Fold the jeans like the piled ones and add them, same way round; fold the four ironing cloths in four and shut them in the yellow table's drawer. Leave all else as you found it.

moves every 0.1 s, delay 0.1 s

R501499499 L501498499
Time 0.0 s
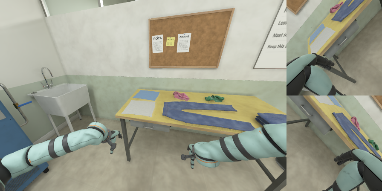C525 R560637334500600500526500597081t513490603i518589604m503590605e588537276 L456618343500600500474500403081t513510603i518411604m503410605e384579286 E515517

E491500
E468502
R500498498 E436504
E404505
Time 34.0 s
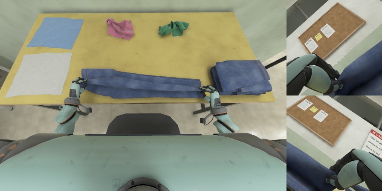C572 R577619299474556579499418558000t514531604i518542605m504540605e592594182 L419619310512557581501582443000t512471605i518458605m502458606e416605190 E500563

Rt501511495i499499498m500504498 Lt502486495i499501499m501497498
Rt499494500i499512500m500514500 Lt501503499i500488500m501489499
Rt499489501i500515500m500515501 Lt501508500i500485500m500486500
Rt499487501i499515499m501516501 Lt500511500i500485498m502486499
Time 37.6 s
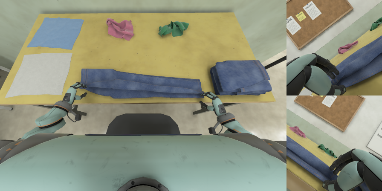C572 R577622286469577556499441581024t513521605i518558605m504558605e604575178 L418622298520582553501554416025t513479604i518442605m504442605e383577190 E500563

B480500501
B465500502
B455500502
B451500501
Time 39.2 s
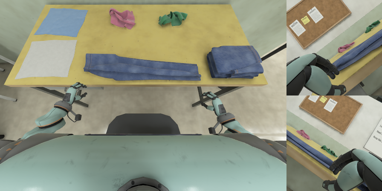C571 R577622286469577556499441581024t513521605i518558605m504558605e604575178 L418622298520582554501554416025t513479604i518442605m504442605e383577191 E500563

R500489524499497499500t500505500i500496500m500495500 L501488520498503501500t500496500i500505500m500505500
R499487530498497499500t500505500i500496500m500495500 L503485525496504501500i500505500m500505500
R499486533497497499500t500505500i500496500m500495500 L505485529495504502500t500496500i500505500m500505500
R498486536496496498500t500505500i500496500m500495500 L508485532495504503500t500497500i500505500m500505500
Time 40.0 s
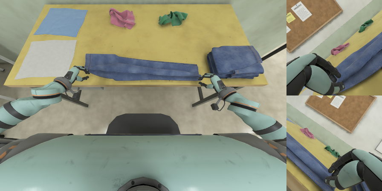C572 R575614311469584544488450586006t513530605i518550605m504548605e626573209 L423614319520589540488543410009t513473604i518452605m504452605e365564227 E500563

R471495532489497492500t499500500i500499500m499500500 L531496531491503508500t500495499i499504499m500502499
R465495527489497491500t500497501 L535496527490504508500t500499500i499500500m500500499
R463495525489498491500m500502501 L536496525490504507500t500499500i500499500m500499500
R463496524488499491500t500497501 L536496524491503506500m500499501
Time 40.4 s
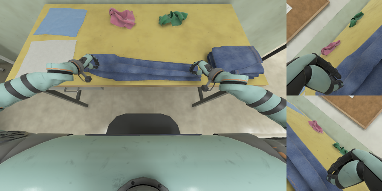C572 R563613325478593529479466592000t513534603i518547605m503547605e629572238 L435613333510596525479527406002t513468604i517454605m504453605e369565253 E500563

R464496522488499491500 L534497524490502505500
R467499519488499491500 L530500523490501504500
R471504516489499491500 L526504521491500503500
R476511513491500493500 L520511518492500502500
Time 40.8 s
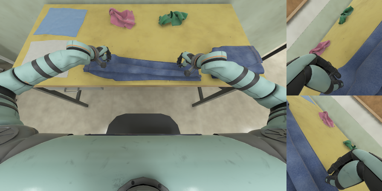C572 R548614334491599511475487596004t513531604i518548605m504547605e619578265 L450614343502600510474510404004t513469604i518452605m504452606e381571274 E500563

R482517511493500495500 L514517515494500501500
R491522507496500497500 L507521509497500501500
R497523503 L502522503
R500514500 L500513500
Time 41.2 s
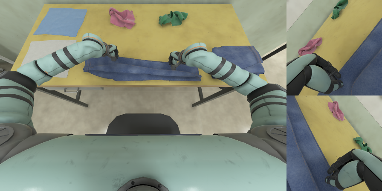C572 R540622339500600499474501597004t513531604i518548605m504547605e609582276 L456622350500600500474499403004t513469604i518452605m504452606e390575283 E500563

R501503499 L500503499
hold
hold
hold
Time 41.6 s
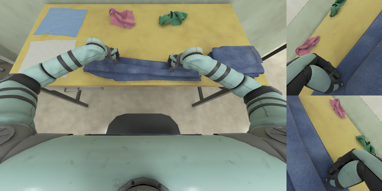C572 R540626340500600499474500597004t513531604i518548605m504547605e608584275 L456625350500600500474500403004t513469604i518452605m504452606e391577282 E500563

hold
hold
R500498498 L501498498
hold
L500499499
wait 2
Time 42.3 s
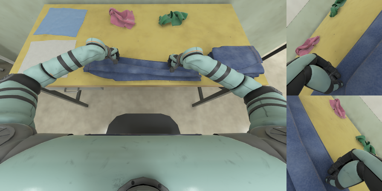C572 R540626339500600500474500597004t513531604i518548605m504547605e608584275 L456625350500600500474500403004t513469604i518452605m504452606e391577282 E500563

R500498496 L500498495
R500498492 L500498490
R500499491 L500499488
R500499490 L500499487
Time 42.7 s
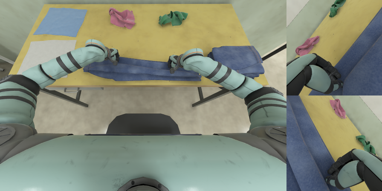C572 R540626337500600500474500597004t513531604i518548605m504547605e609584274 L456625348500600500474500403004t513469604i518452605m504452606e390577281 E500563

R500499490 L500499486
R500499489 L500499485e495498496
R500499488 L500499485
R500498489 L500499485
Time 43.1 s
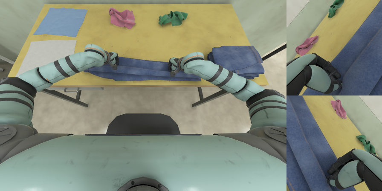C572 R540626333500600500474500597004t513531604i518548605m504547605e610585272 L456626342500600500474500403004t513468604i518452605m504452606e388577279 E500563

R500498489 L500498485
R500499489 L500498486
R500499489 L500499486
R500499490 L500499487
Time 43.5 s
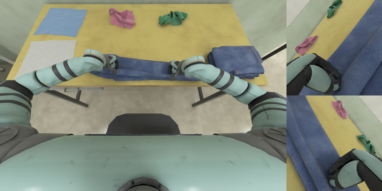C572 R540626329500600500474500597004t513531604i518548605m504547605e611585269 L456626336500600500474500403004t513468604i518452605m504452606e386578276 E500563

R500499491 L500499488
R500499492 L500499490
L500499494
hold
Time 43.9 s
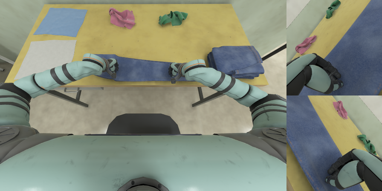C572 R540626325500600500474500597004t513531604i518548605m504547605e612586267 L456626331500600500474500403004t513468604i518452605m504452606e384578274 E500563

hold
L500498499
hold
R502492497500498500500t500494500i500506500m500506500 L498493498500502500500t500506500i500494500m500494499
R505481495500494500500t500489500i500511500m500512500 L495482496500506500500t500512500i500489500m500489499
R509477496501491500500t500484500i500516500m500514500 L491478495500509500500t500517500i500484500m500487499
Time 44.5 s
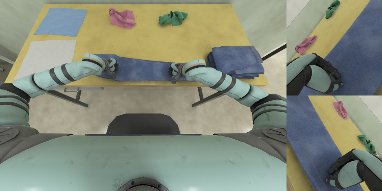C572 R541625325500600499473500596005t513530604i518548605m504548605e613585267 L456625331500600500473500404005t513469604i518451605m504451605e384577273 E500563

R512482497500489500500t500485500i500515500m500515500 L488483497500511500500t500518500i500483500m500485500
R513487499500487500500 L486487500500513500500m500487500
R515490501500486500500 L483489503500513500500
R516491501500486500500i500501500m500502500 L481491505499514500500m500496500
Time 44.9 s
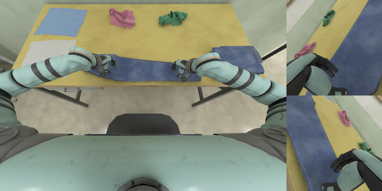C572 R545617324500600500457500590038t513514605i518565605m504565605e620575266 L451617330500600500457500409041t513488604i518433605m503435605e377568271 E500563

R517491502500485500500 L481491506499515500500
R518491503500485500500 L480491507500515500500
R518492503500484500500 L478493509500516500500
R519494503500484500500 L477494510500517500500
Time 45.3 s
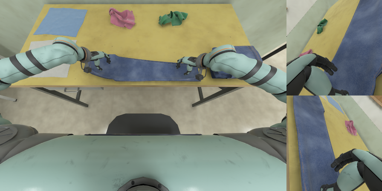C572 R553614325500600500438500578042t513512604i518566605m504567605e626565262 L442614333500600499439499421047t513491604i518431605m503431605e373558268 E500563

R519495503500484500500 L477494510501517500500
R519496503500483499500 L477496510501516500500
R519497502500483499500 L478497509500516500500
R518498502500483500500 L479498508500517500500
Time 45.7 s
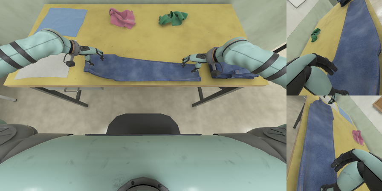C572 R561612327500600500420500560042t513512604i518566605m504567605e628558260 L432612338500600500421500439047t513491604i518431605m503431605e371555266 E500563

R517499502500484500500 L480499507500517500500
R517500501500484500500 L480500507500516501500
R516502501500484500500 L481501507500516501500
R515503501500485500500 L482502507500515500500
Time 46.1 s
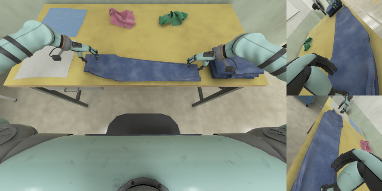C572 R569612328500600500408500539042t513512604i518566605m504567605e628557260 L423612342500600500408500461047t513491604i518431605m503431605e373557269 E500563

R515503501500485500500 L482504507500514500500
R514504501500486499500 L483504506500514500500
R513505500500487499500 L484504506500513500500
R512505500500488500500 L486504506501512501500
